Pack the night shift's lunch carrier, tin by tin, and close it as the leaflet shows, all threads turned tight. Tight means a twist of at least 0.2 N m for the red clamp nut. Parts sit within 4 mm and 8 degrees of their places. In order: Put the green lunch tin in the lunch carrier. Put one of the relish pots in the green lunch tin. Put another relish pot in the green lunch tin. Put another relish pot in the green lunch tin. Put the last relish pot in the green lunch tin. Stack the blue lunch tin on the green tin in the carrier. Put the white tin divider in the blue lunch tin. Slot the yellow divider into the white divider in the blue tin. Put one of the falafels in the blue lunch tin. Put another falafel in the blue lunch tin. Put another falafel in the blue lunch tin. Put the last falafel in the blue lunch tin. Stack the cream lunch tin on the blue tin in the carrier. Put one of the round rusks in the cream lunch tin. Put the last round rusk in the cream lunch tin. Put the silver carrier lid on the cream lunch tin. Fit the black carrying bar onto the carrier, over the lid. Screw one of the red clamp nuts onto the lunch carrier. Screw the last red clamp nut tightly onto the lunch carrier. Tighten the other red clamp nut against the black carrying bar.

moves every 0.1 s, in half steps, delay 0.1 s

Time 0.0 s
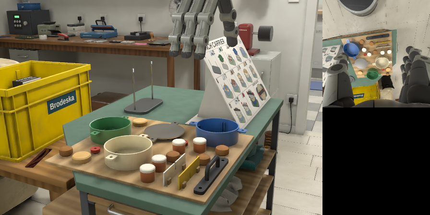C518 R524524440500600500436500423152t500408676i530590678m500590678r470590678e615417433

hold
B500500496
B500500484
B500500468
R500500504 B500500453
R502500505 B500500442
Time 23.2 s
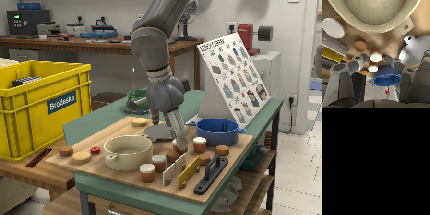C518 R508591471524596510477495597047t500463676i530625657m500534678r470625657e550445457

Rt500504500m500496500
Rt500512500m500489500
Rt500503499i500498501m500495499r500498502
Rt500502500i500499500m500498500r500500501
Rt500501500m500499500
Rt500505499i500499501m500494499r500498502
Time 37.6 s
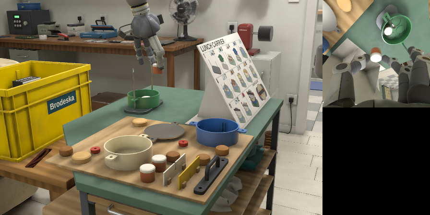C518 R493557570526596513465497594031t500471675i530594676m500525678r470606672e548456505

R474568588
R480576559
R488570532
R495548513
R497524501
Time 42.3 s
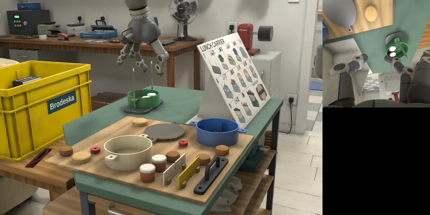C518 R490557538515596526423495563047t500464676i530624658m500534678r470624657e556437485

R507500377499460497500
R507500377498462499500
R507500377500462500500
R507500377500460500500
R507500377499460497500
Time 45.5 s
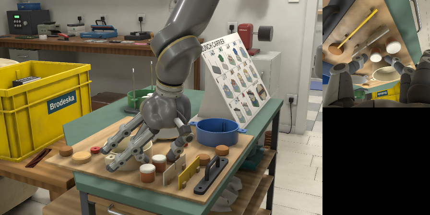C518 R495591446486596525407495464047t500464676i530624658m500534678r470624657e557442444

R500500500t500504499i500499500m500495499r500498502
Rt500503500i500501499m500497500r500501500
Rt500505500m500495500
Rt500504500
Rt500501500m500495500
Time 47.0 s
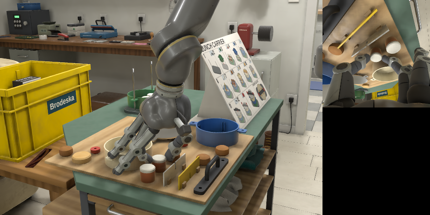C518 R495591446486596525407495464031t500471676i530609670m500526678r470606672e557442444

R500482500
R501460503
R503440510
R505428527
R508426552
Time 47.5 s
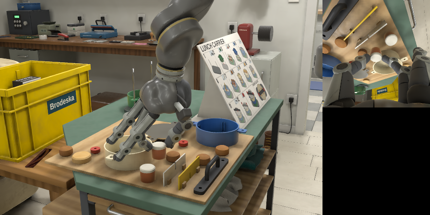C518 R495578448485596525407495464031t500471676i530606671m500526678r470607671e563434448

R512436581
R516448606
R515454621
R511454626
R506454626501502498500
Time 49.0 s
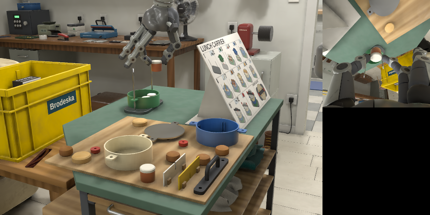C518 R493549546487596525406496465031t500471676i530606671m500526678r470608671e575423497

R466510620
R464530619
R461552616
R461572605
R462584590
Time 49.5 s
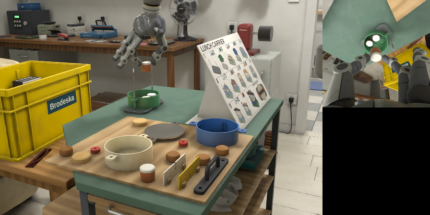C518 R483559578487596525406496465031t500471676i530606671m500525678r470608671e564442516

R471582566
R480570542
R489544519
R494522504
hold
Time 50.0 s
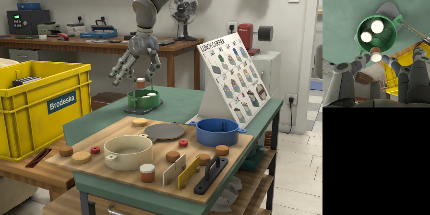C518 R478575589487596525406496465031t500471676i530606671m500525678r470608671e558458524

R499502497
hold
R501500498
hold
hold
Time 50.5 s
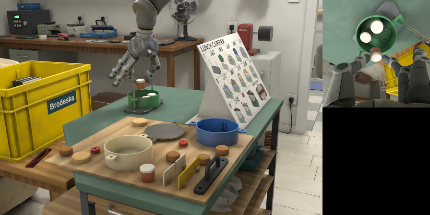C518 R478575589486596526406496465031t500471676i530606671m500525678r470608671e558457524

hold
R498504499
R498510499502502501500
R498514499
R498518499
R500532500
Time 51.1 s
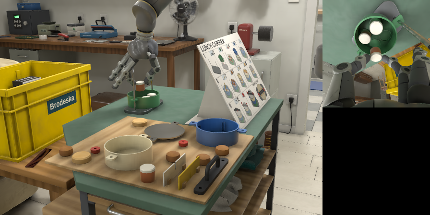C518 R478578589486595527406496466031t500471676i530606671m500525678r470608671e557459524

R502546501
R502542501
R499528502
R500516500
R500510500
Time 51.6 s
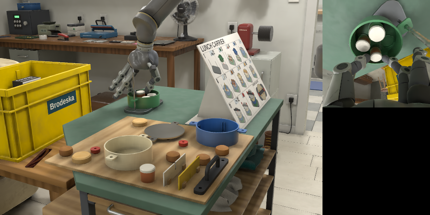C518 R478588589486595527406496466031t500471676i530606671m500525678r470608671e555465525

hold
R500502500
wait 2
R500500500t500504499m500493498
R500498500t500501499m500498499
R500496500t500499500m500501500
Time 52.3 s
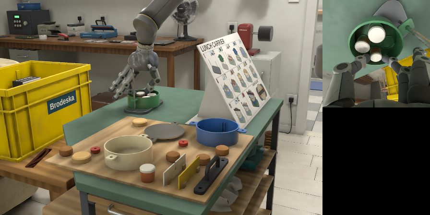C518 R478588589486595527406496466031t500471676i530606671m500525678r470608671e555465525

Rt500498500m500502500
Rt500497500m500503500
Rt500497500m500503500
Rm500503500
Rt500499500m500503500
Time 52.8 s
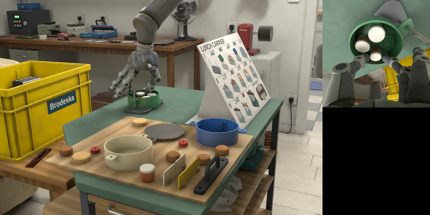C518 R478588589486595527406496466037t500467676i530606671m500528678r470608671e555465525

R500498500m500503500
R500496500m500504500
R500492500
R500490500
R500488500i500501499r500501499
R500490500i500509493m500499500r500508494
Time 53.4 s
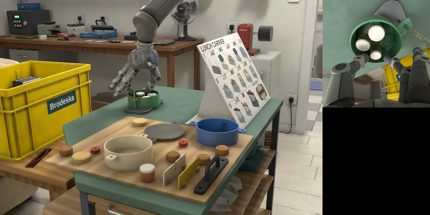C518 R478586589486595527406496466041t500467676i530606671m500531678r470607671e555463525

R500492500i500514490r500511492
Rr500511492
Ri500510492
Ri500506495r500509492
Rr500505495
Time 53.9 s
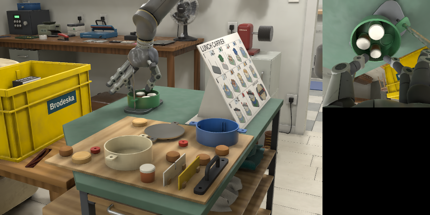C518 R478585589486595527406496466040t500467676i530620661m500530678r470618663e555463525

Ri500505496r500506494
Ri500503497
hold
Rr500502499
R500498500
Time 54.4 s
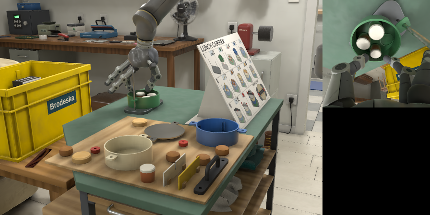C518 R478585589486595527406496466040t500467676i530625657m500530678r470625657e555463525

R500494500
R500484500
R500464496498500499500
R497442486t500496500m500504500
R492422465496500499500
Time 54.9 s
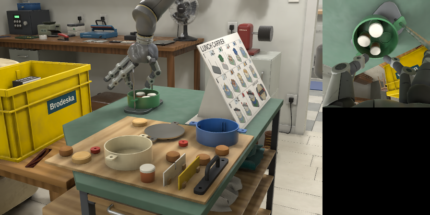C518 R478577588486596526406496466041t500467676i530625657m500531678r470625657e557458523

R486412439494502498500t500497500
R482414416491502497500
R480422399489502496500
R480440388487502495500
R481460378486504493500
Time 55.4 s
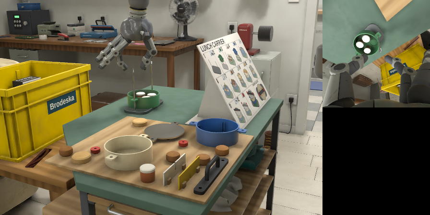C518 R473556564488598518406495467047t500464676i530625657m500534678r470625657e560444512

R484482377486504493500
R486494377487502495500
R492500378487502495500
R496500379487504495500
R498500380484504496500
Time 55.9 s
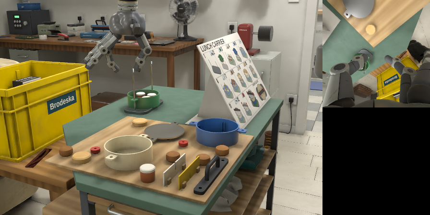C518 R470553530494600507404496471047t500464676i530625657m500534678r470625657e559439501

R500500379484502496500
R506500381487502495500
R510500380487502495500
R512500381486502497500
R515500384486502497500
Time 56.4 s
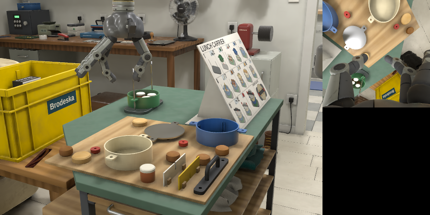C518 R472553496497600494404496474047t500464676i530625657m500534678r470625657e560435492

R518498383486502497500
R521500380484504496500
R527504382485504494500
R530512385487502495500
R532532386486502497500
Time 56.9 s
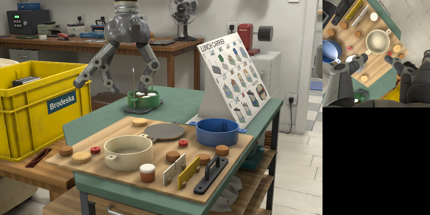C518 R479554463500598482403496477047t500464676i530625657m500534678r470625657e561432484

R532552390486502497500
R534572397486502497500
R531582411488502498500
R524578434492502499500
R515566461496502500500
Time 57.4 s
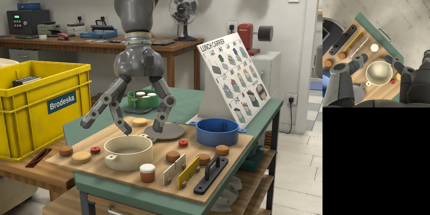C518 R487573437503596472402497479047t500464676i530625657m500534678r470625657e554439479

R509542482
R503520497
R500506500
R499502502
hold
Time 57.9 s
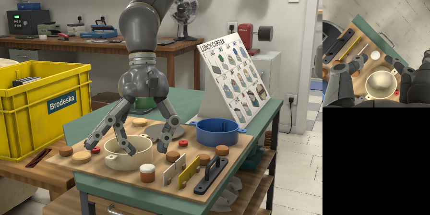C518 R488579435502596471402496480047t500464676i530625657m500534678r470625657e551442479

hold
hold
R500512500498500499500
R498526499
R498540499
R500546500
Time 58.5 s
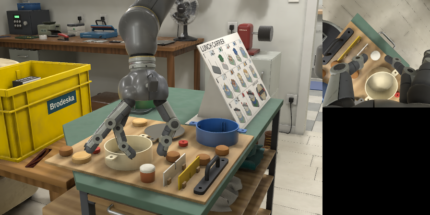C518 R488583435502595470402496480047t500464676i530625657m500534678r470625657e549446479

R502538501499500502500
R499524502
R500512500
hold
hold
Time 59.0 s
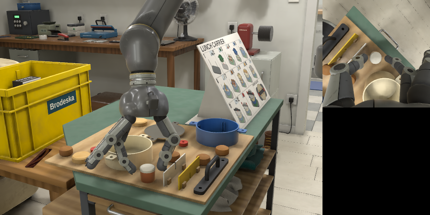C518 R488591435502595470402496480047t500464676i530625657m500534678r470625657e546450480

Rt500505500m500496500
Rt500511500m500488500
Rt500503499i500498502m500495499r500499501
Rt500503500i500500501m500498500r500499500
Rt500501500m500499500
Rt500505499i500498502m500493499r500499501
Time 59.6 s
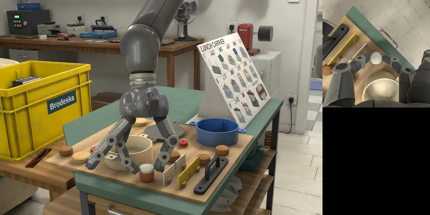C518 R488591435502595470402496480035t500469676i530625657m500528678r470623659e546450480

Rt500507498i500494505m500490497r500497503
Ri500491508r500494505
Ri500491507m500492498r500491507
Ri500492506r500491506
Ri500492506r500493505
